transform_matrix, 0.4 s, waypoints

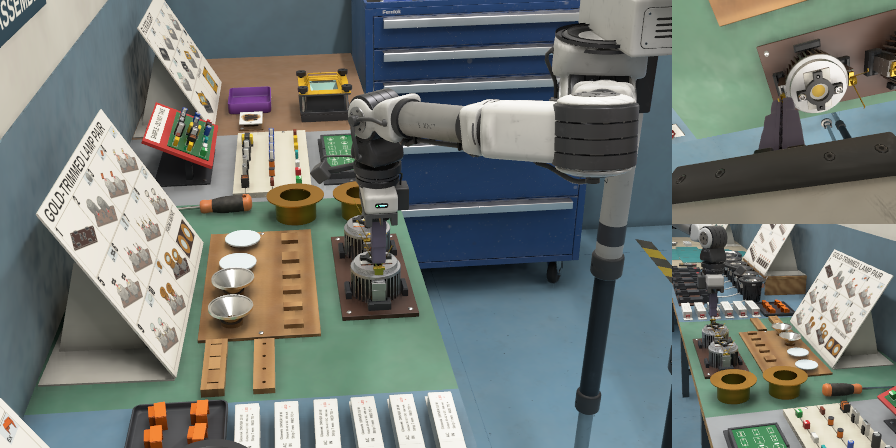R 573 30 101, -1 -1 -100, -6 -100 1, 1. Base. Camera 766 1242 741, -10 -90 -43, -99 12 -2
matrix: 0.998 -0.056 -0.007 0.573 -0.056 -0.998 -0.005 0.030 -0.007 0.005 -1.000 0.101; gripper: 0.001
base: 0.000 0.000 0.000

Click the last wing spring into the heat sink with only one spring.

matrix: 0.998 -0.056 -0.012 0.575 -0.056 -0.998 -0.006 0.031 -0.012 0.007 -1.000 0.094; gripper: 0.000
base: -0.001 0.000 0.001
